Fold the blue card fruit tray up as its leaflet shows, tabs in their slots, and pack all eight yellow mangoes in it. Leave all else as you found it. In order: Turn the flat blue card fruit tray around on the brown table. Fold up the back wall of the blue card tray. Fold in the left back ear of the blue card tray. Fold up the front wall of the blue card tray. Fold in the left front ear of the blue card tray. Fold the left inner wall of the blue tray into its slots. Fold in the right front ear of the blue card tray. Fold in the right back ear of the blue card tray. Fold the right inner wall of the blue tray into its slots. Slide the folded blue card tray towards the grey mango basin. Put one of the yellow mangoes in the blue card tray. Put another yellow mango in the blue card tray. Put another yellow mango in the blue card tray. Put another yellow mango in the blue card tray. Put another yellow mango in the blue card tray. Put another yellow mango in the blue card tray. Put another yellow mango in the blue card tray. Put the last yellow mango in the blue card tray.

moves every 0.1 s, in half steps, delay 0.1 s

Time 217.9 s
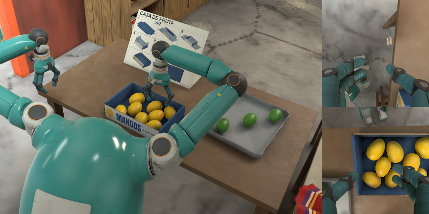C541 R510723521500600500414500550062t500460646i512540647m488539646e572670479 L392723537500600500556500583039t500529645i512473646m488473646e332686498

hold
hold
hold
hold
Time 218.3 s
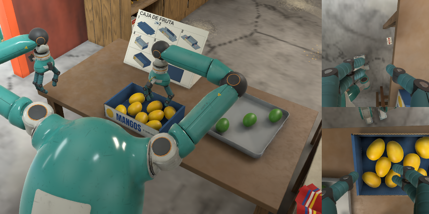C541 R510723521500600499414500550062t500460646i512540647m488539646e571670479 L392723537500600500556500583039t500529645i512473646m488473646e332686498

done
